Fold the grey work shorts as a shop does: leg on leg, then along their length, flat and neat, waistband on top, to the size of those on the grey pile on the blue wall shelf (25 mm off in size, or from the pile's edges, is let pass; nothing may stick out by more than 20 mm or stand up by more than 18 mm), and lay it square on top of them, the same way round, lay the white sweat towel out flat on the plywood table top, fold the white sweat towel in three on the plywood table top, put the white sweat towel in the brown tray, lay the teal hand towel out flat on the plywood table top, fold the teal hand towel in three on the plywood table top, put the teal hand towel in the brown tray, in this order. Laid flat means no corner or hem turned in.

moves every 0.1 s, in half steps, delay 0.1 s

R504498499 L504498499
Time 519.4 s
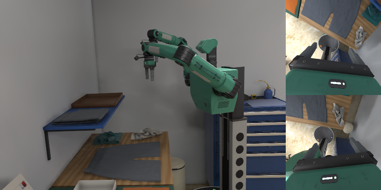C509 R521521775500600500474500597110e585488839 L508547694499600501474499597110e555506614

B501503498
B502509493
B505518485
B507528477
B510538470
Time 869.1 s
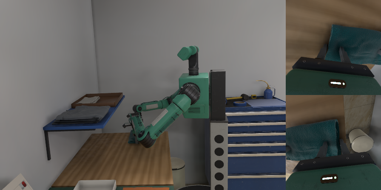C509 R481681812499599484507516599042e563625866 L478680756501599515507485599043e498639657

R503506494 L502504502
R503506494500500498497 L502504502500500500497
R503506494
R503506494500500498497 L502506500498500500497
R503506494 L502506502
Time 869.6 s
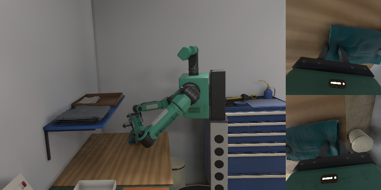C509 R481681811499599485507515599036e563625866 L478680757501599516507484598037e498639658

R503506494500500500497 L502504502498500500497
hold
R502506496500500500497 L502506500500500500497
R503506494 L502506502
R503506494500500498497 L502506500498500500497
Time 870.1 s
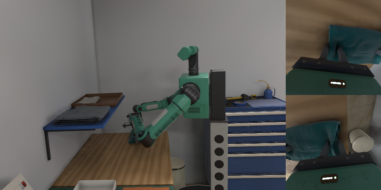C509 R481681810498599484507516598028e563625865 L478680757501599516507484598031e498639659

L502506502
R502506496500500498497 L502506500498502500497
R503506494 L502506502
R503506494502500500497 L502506502498500500497
hold
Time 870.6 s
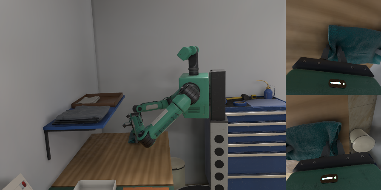C509 R481681810499599484507516598023e562626865 L478680758501599516507484598027e498639659

R502506496502500500497 L502506500498500500497
hold
R502506498500500498497 L502508498500500500497
hold
R502506498500500498497 L502508496498500500497
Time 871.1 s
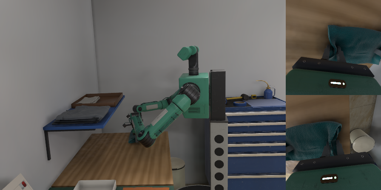C509 R481681809499599484507516598019e562626865 L479680759501599516507484598022e498639660

R502506498502500500490 L502508498498500500490
R502506498502500500491 L500508496498500500490
R504506500502500500492 L501508494498500500492
R504506500500500498492 L501508494496500500492
R504506500502500498493 L501510494496500500494
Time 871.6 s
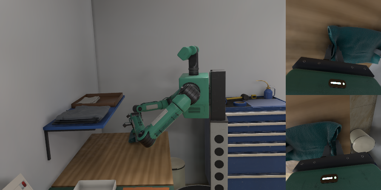C509 R481681809498599484507516598015e562626865 L479680759501599517507483598013e498639660

R502506500502500498492 L501510494498500500494
R502506500502500498492 L501510494498500500494
hold
hold
R504492499500500500500 L503496494498500498500
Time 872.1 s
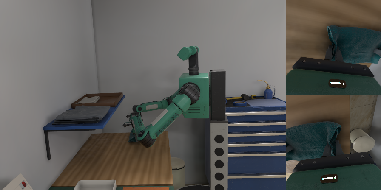C509 R481681809499599484507516598015e562626865 L479680759501599517507483598011e498639660

R506474499496500500500 L505478495502500498500
R508456497494500499493 L506460497506500499495e491488491
R508442497492502501494 L508444499508500499500
R508434497490502501494 L508436499510500499500
R509434495490500501500 L508436499510500499500
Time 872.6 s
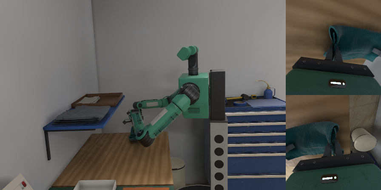C509 R482672808498598478507522597012e563624867 L480671759502598522507478597008e496637658

R507434493492500501500e498476514 L506436497510500501500
R507438493492500503500 L505436495510500501500
R507438493490500503500 L505436493510500501500
R507438491490500501500 L507438493510500501500
R507436489490500501500 L507438491510500501500
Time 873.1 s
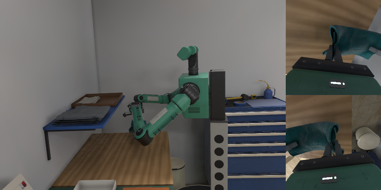C509 R484655807497595469507531595011e564618871 L481654758501595530507470595008e494634656

R507438489490500503500 L506438487510500499500
R508438487490500503500 L508438485510500499500
R508438487492500503500 L508438485510500501500
R508440487492502501500 L508438483510500501500
R508442487492502501500 L508442481510500501500
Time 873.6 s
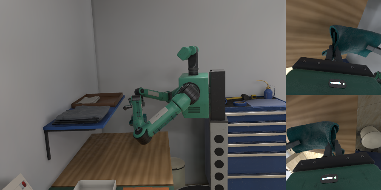C509 R485639804494592462506539592011e564615872 L482638755500592538507462592008e492631653

R506450487492500501500 L506450483510498501500
R505464489494500501500 L505464489
R505480495 L503480492
L500492496502502500500
L502498498
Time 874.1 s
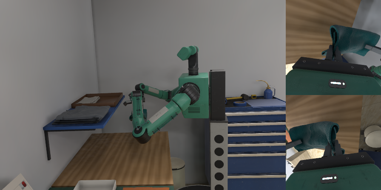C509 R486629802494590457507544590011e563612873 L483629752499590543506457590008e491628650

hold
L502498498
R500492498 L500492498e496490498
R500482498e498482500 L500482498e496478498
R502468498e498468500 L502468498e498468498
R502456498e498460500 L502458496e500460500
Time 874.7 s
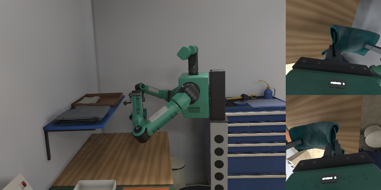C509 R486628802494590457507544590011e562611873 L483627753500590544507456590008e491626650

R502446498e496456500 L502446496e498454502
R502444498e494454499 L502444498e496452503
R502454498e498460498 L502454498e498458502
R502458500e498460498 L502458498e500460500
R502458498e498460498 L500458498e500460500
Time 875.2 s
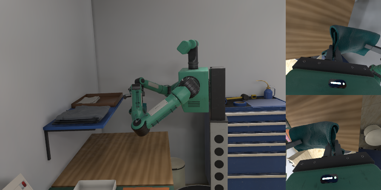C509 R486615802494590457506544590011e562599873 L483615752500590544507456590008e490615650

R502458498e498460498 L500458498e500460498
R502458498e498460498 L502458496e502460498
R500456498e498458498 L502458496e502458498
R500454498e498458498 L502454498e500456500
R502452498e498456500 L502452498e500454500
